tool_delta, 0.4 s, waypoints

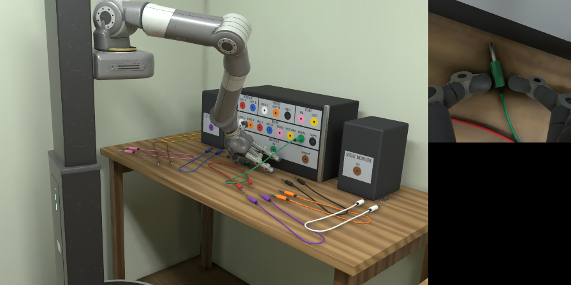R 158 591 1826, 41 81 41, 81 -12 -57, 22, tips 0 -23 157, 30 125 157, 0 22 160, -30 125 157. Camera 599, 1 27 96, 100 -3 0

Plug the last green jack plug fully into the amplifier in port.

R499500502500500500491t500504501i500500500m500495500r500500500
